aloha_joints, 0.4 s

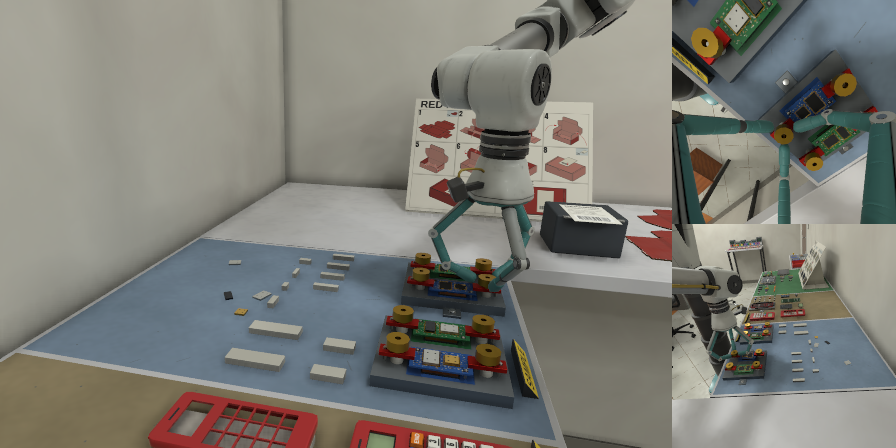R joints 28 80 -66 132 -125 72 -50, 226 -298 11, -1 -4 -100, 29 -96 3, 30, tips 0 -22 167, 18 10 168, -18 11 168. Torso joints 494. Base. Camera 308 315 298, 21 -93 -30, -97 -22 2
[0.482, 1.394, -1.147, 2.307, -2.181, 1.257, -0.877, 0.17, 0.000, -0.022, 0.167, 0.018, 0.010, 0.168, -0.018, 0.011, 0.168, 0.494, 0.000, 0.000, 0.000]

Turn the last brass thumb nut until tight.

[0.530, 1.394, -1.197, 2.308, -2.183, 1.258, -1.918, 0.17, 0.000, -0.021, 0.167, 0.018, 0.010, 0.168, -0.018, 0.011, 0.168, 0.494, 0.000, 0.000, 0.000]
